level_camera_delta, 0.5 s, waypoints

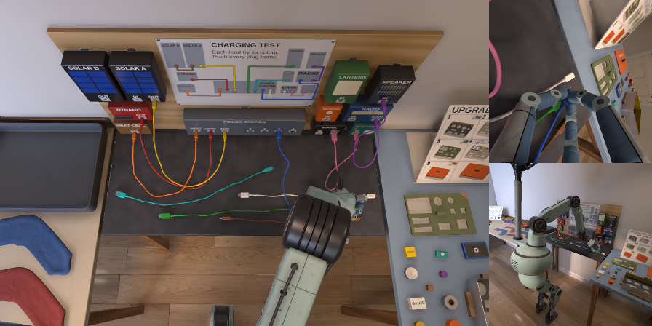R 382 1073 276, 77 59 24, 53 -39 -75, 6, tips 0 -14 146, 3 2 144, -13 9 147. Base. Camera 1877, 1 94 35, 100 -1 0

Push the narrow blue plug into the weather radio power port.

R464502483499505500494t500504498i500499499m505495497 B500500500
